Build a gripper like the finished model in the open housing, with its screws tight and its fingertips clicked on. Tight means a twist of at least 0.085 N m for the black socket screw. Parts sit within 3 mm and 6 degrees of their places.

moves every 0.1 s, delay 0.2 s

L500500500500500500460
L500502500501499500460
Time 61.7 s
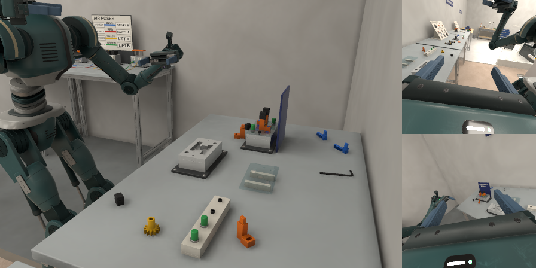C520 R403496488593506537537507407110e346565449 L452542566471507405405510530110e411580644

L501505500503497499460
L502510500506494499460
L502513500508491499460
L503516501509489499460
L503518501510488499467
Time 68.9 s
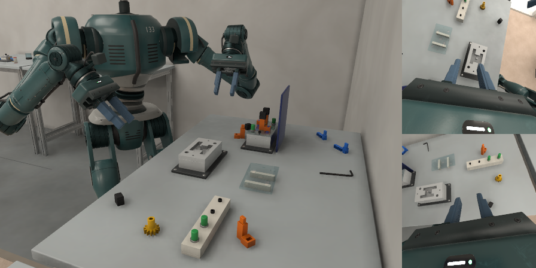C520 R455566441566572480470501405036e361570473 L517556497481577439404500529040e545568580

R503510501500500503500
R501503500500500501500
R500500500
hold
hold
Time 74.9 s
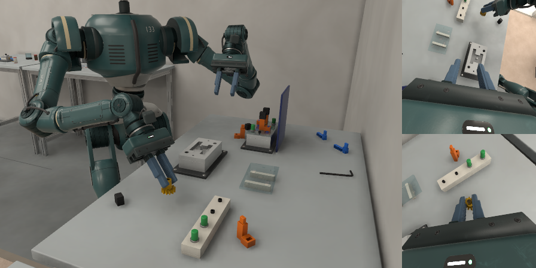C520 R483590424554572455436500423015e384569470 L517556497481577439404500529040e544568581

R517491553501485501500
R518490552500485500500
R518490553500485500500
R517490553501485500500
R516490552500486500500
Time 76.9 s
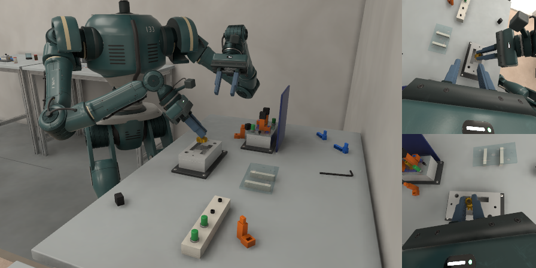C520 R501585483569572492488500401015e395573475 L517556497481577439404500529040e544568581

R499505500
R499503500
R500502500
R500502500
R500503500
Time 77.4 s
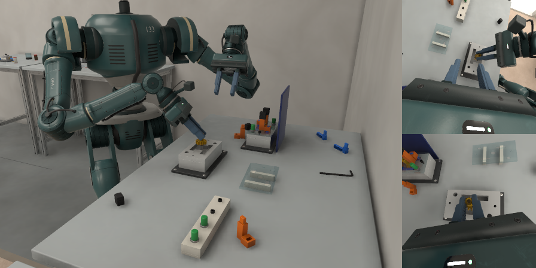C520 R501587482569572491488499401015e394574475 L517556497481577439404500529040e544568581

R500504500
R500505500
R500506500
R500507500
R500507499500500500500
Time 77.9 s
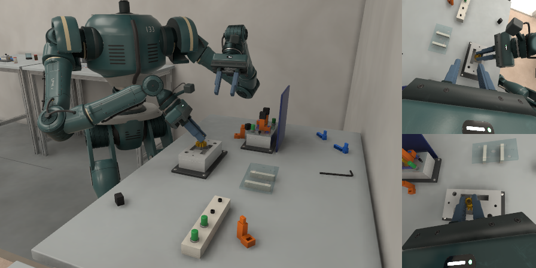C520 R501589483569572491488500401015e393575476 L517556497481577439404500529040e544568581

R499506499
R499506499
R500506499
R500506499
R499506500
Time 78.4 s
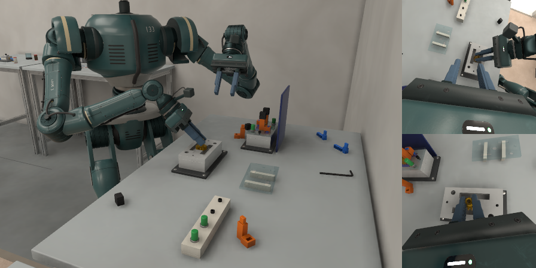C520 R501592483569572492488500401015e392576477 L517556497481577439404500529040e544568581

R499504500
hold
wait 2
R500502499
hold
hold
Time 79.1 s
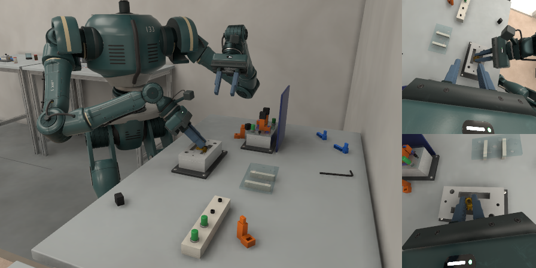C520 R501593483570571491488500401015e392577477 L517556497481577439404500529040e544568581

R500500500500500500500
hold
hold
hold
R500500500500500500510
R500500500500500500509
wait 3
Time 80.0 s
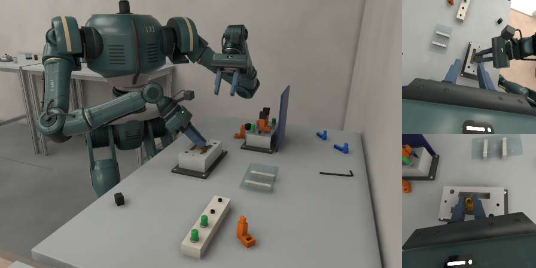C520 R501593483569572492488500401023e392576477 L517556497481577439404500529040e545568580

hold
R500497500 L506495499500499500488
R499493500 L515490497500497500500
R498486499 L528490495499495500500
R494481496500501501500 L540493493499494500500
R480481487500503502500 L548496492499494500500
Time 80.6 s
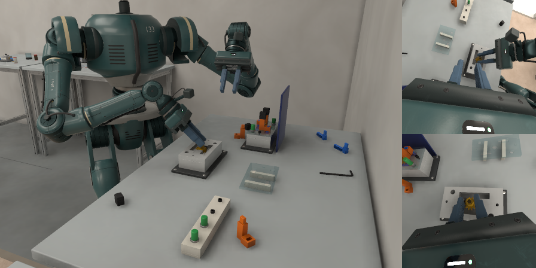C520 R501591483569572492488500401024e392576476 L521553496483577438404500526028e545566580

R465484477500504502500 L553498491499493500500
R457490472500504501500 L555500491500492500500e504494502
R455494471501504502500 L556500493500492500500e503494500
R454497472501504502500 L556500497499492500500e504493502
R454498472500504502500 L556500501499492499500e505492504
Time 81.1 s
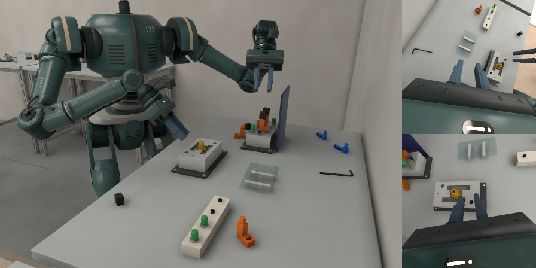C520 R483583471566574487481500402024e377571471 L551552492491576435401499513028e548561582

R454499472500504502500 L556500506499492499500e505492505
R456498471501504502500 L556500510499492499500e505491506
R462498475501504502500 L554500515499492499500e505490508
R469499480500503502500 L553500519499492500500e504491509
R478499486500502501500 L551501522499492500500e504491509
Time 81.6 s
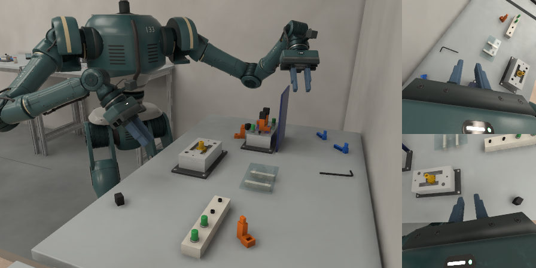C520 R459581456563576483474500403024e354564471 L581552497501574433400500498028e551557585

R486499491 L550503524500492499500e504491509
R493500496500501500500 L548510524500492499500e502494509
L545520522499492500500e500499508
L537533517499492500500
L529543512500492499500
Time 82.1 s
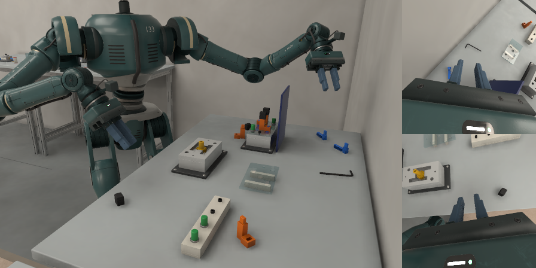C520 R452581451562576481472500404024e347561473 L607556510510573433401499484028e553553590

L521550507500492499500
L515552503499492499500
L509549500499493500500e489521500
L505541499499494500500
L503531497500496499500
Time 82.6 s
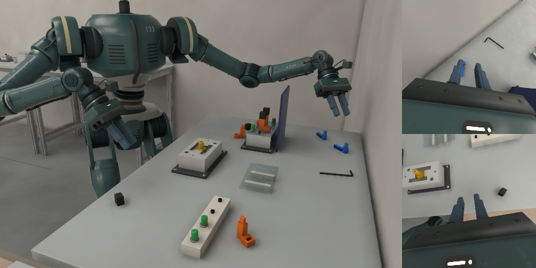C520 R452581451562576481472500404024e348561473 L618581513520572434404500471028e548561592

L502521497500497499500
L501511498
L500504499
hold
hold
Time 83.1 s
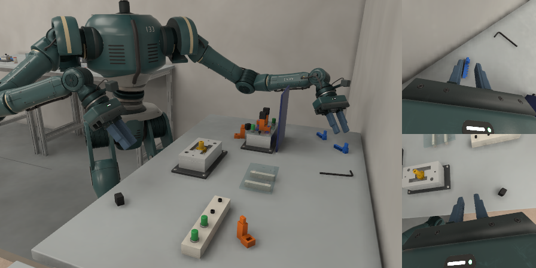C520 R452581451562576481472500404024e348561473 L619591512524572435406500466028e546565591

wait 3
L501505496
L503510492
L504514490
L505514489500499500500
L505514490
L504512491
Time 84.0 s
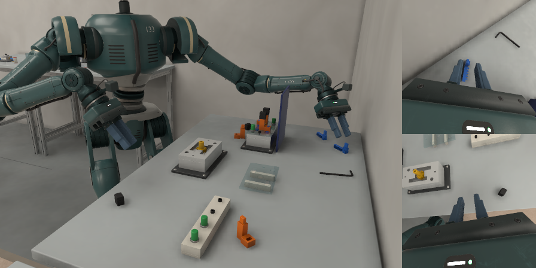C520 R452581451562576481472500404024e348561473 L620595510523572435406500466028e546565588

L503509493
L502506495
hold
hold
L500500500500500500472
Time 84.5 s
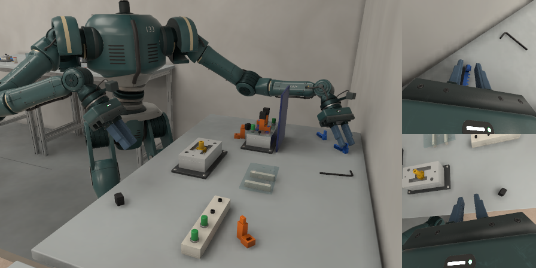C520 R452581451562576481472499404024e348561473 L623600505524572435406500466028e546565582

hold
hold
hold
hold
hold
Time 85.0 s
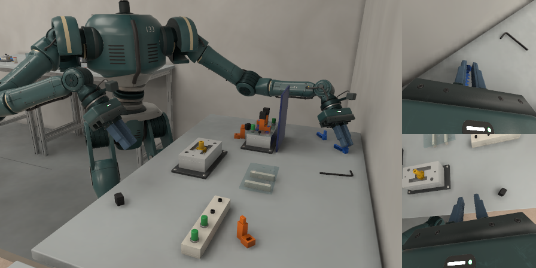C520 R452581451562576481472500404024e348561473 L623601505524572435406500466008e546565582

hold
hold
L500494500
L500486500500501500500
L499473500500503500500
L498461499500504500500e507489499
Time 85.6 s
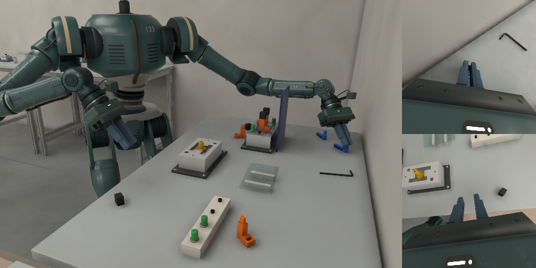C520 R452581451562576481472500404024e348561473 L623598505524572435406500466006e547564582

L495451496500505500500
L492448493500506500500
L488448488500507500500
L482452483500507501500
L475460476500506501500
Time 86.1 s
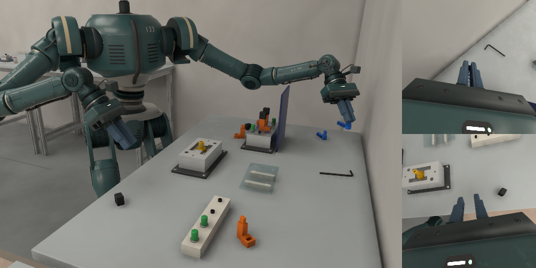C520 R452581451562576481472499404024e348561473 L619573502517572432403500476006e551556581

L468469470500506500500e499495481
L463482465500506500500e495502480
L460493462500507500500e493506480
L459499462500507500500
L458499463499506500500
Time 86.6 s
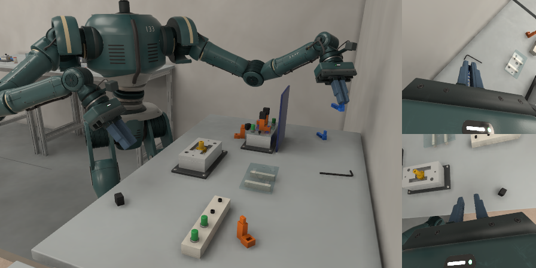C520 R452581451562576481472499404024e348561473 L602559485509572431401500487006e551554571

L456499466499506500500
L453500469500507500500
L451500474500507500500e489510484
L448500479500506500500e488512487
L446500485500506501500e489512492
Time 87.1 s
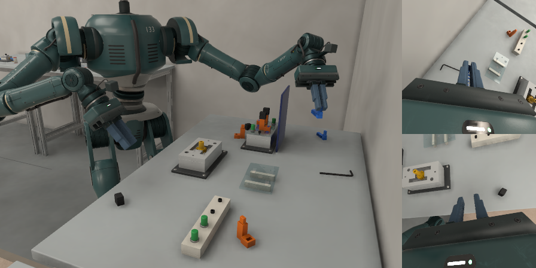C520 R452581451562576481472499404024e348561473 L578559467501572431400500499006e546558562

L445499491500507501500e490512495
L445500497500507500500e491514498
L444500502500507500500e491514500
L444500507500507501500
L445499512500507501500
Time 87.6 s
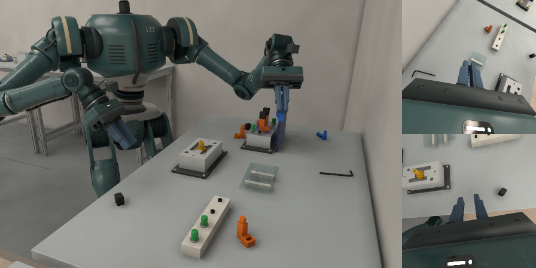C520 R452581451562576481472500404024e348561473 L551559462494572431400500509006e542563559

L446500514500506500500
L446502515500506500500
L447507515500507501500
L450515515500507501500e486518504
L458527513500507500500
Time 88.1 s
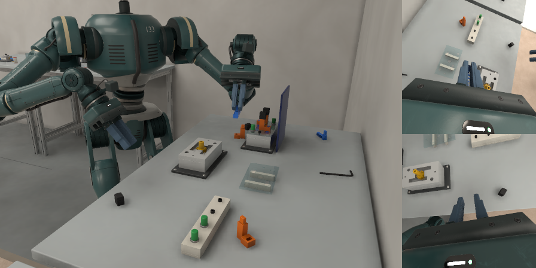C520 R452581451562576481472500404024e348561473 L521560468486572432402500521006e537570561

L466538510500507500500
L478542506500506501500
L487539504500505501500
L495531502500503500500
L498522501500502500500
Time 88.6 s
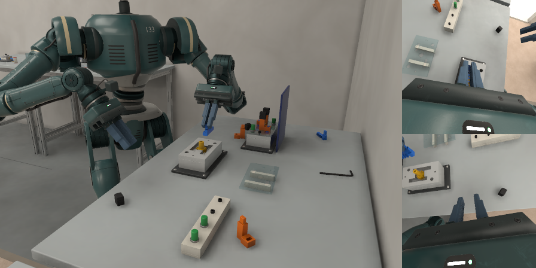C520 R452581451562576481472500404024e348561473 L503577473477572434405500532006e530580568

L499512500
hold
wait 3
L500500500
hold
hold
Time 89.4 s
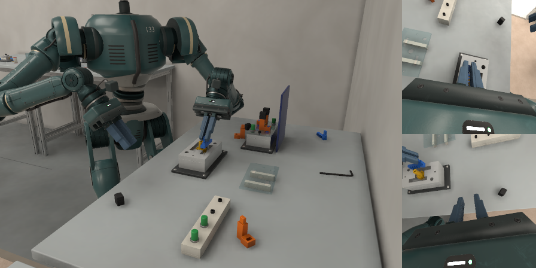C520 R452581451562576481472500404024e348561473 L502585474475572435406499535006e529583573

L500501500
L501504500500500499500
L501506500
L500506500
L500505500
L500503500
L500502500
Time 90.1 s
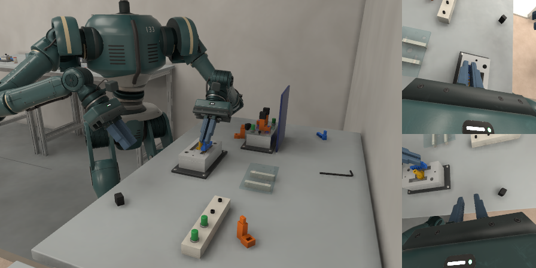C520 R452581451562576481472500404024e348561473 L502588474476572435406500535006e528584574

L500502500
hold
L500501500
L500501500
L500501500
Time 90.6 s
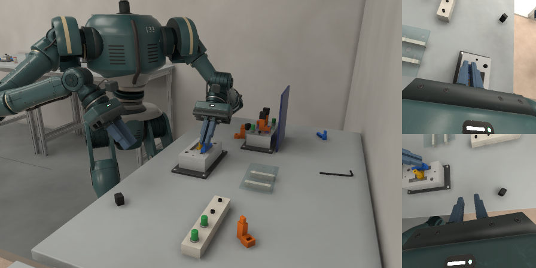C520 R452581451562576481472500404024e348561473 L502589474476572435406500535006e528584574

L500501500
L500502500
hold
L500501500
L500501500
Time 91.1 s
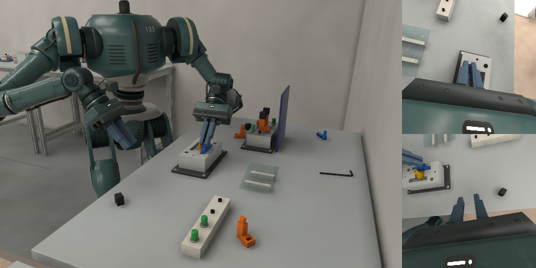C520 R452581451562576481472500404024e348561473 L502590473476572435406500535006e528584575

L500502500
L500505500
L500500500
hold
hold
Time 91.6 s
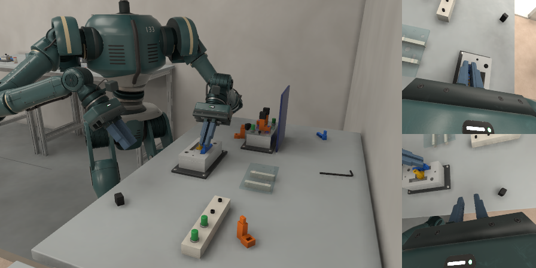C520 R452581451562576481472499404024e348561473 L502590473476572434406500535006e528584575

hold
hold
hold
L500501500
hold
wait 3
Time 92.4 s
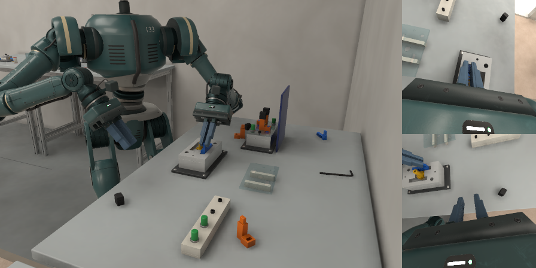C520 R452581451562576481472500404024e348561473 L502590473476572435406500535006e528584575

L500497500
L500494500
L500494499499501500500
L500497499498500501500
L500500500
hold
L500501500
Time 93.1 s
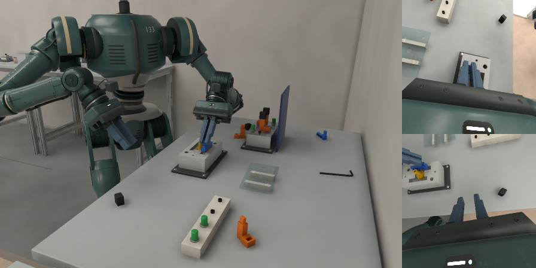C520 R452581451562576481472500404024e348561473 L502588473475571434406500535006e528584575

hold
hold
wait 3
L500501500499501500500
L500502500
hold
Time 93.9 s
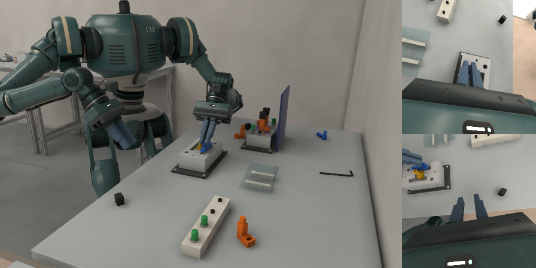C520 R452581451562576481472500404024e348561473 L502588473475571434406500535006e528584575

L500501500
L500502500
hold
L500501500
L500501500
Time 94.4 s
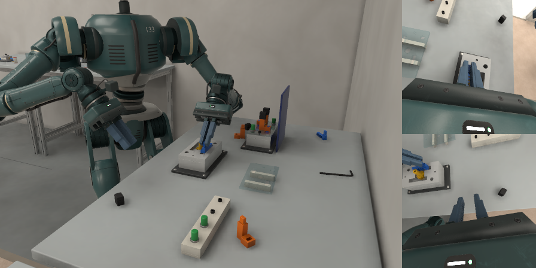C520 R452581451562576481472500404024e348561473 L502589473475570433407500536006e528585576

L500503500
L500505500
L500505500
L500505500
L500505500
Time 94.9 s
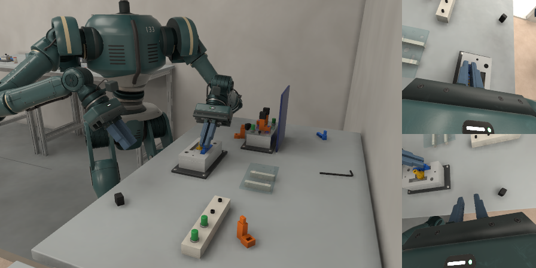C520 R452581451562576481472500404024e348561473 L502591473475570433407500536006e527585577

hold
L500500500
hold
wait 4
L500500500500500500510
hold
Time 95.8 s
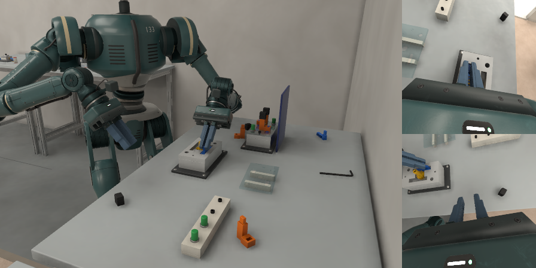C520 R452581451562576481472500404024e348561473 L502592473475570433407500536006e527585577

hold
hold
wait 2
L500496500
L500491500
L501480500502501500500
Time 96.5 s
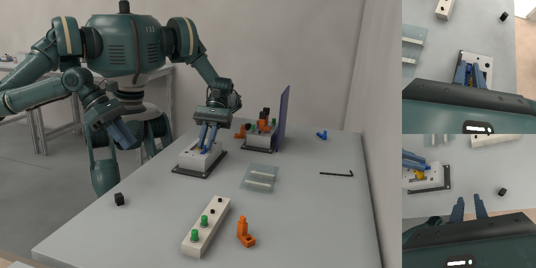C520 R452581451562576481472500404024e348561473 L502592473475570433407500536016e527585577

L502469501503504499516
L506458501504507498500
L512452501506509497500
L523454501507510496500
L533462500507510496500e518468477
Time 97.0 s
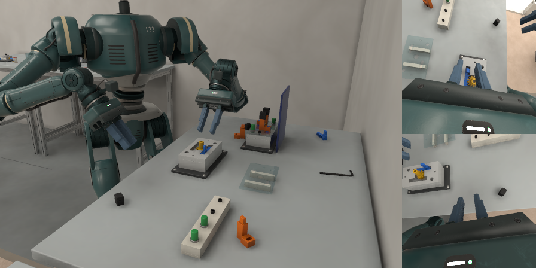C520 R452581451562576481472499404024e348561473 L504576474472574439409500542032e532579570

L544474499506510496500e515472485
L551486499506510496500e514474491
L555495500506509496500
L555500500506509495500e515471497
L556502501506510495500e515468498
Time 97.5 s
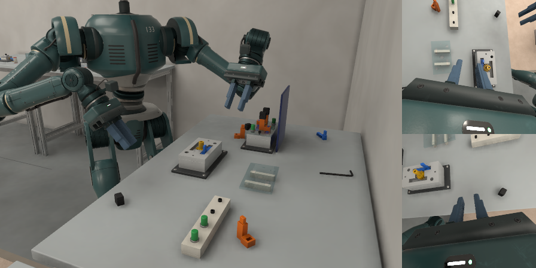C520 R452581451562576481472499404024e348561473 L526561474467582454419500558032e542563559

L557502503506510494500e512469496
L556502507505509494500e512468498
L556501512505509494500
L555501518505509494500
L552501523505510494500
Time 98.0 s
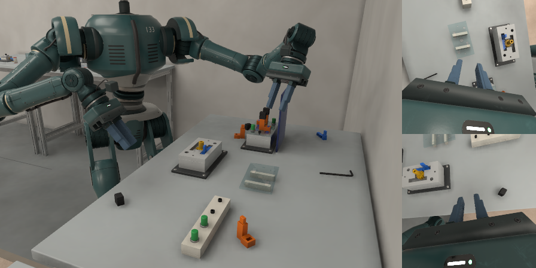C520 R452581451562576481472500404024e348561473 L555561477467589469431500572032e549547557

L550501529505510493500
L548501534504510493500
L544501538504510493500
L540501541504510493500
L537501544504510493500
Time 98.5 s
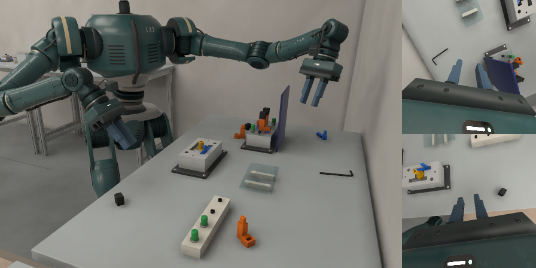C520 R452581451562576481472499404024e348561473 L582562493472594482445500584032e552534557

L535501546504509493500
L533502548504509493500
L532504547503510493500
L530514544503510493500
L528525540503510493500
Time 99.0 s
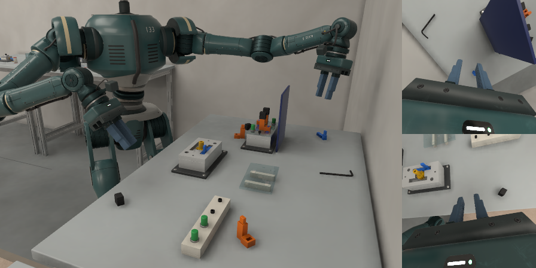C520 R452581451562576481472500404024e348561473 L601562518482598493461500592032e556529568

L523538531502510493500
L517546522502510493500
L510547514502509494500
L505542507501507494500
L502533503500505496500
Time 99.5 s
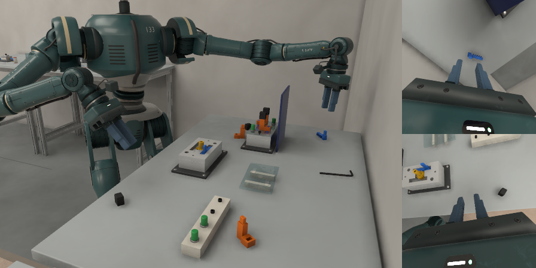C520 R452581451562576481472500404024e348561473 L613583536495600500480499598032e557536582

L501522501500504498500
L501511500
L500504500500500499500
hold
hold
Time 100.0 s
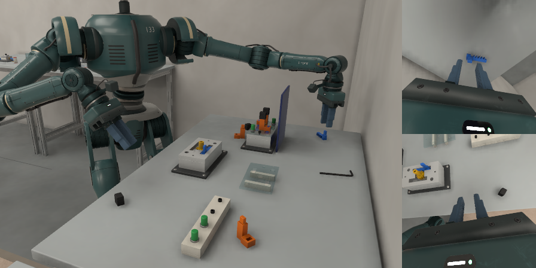C520 R452581451562576481472500404024e348561473 L614593537500600501486499599032e557540585

hold
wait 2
L500507500
L501515501
L501520501
L502519502500499500500
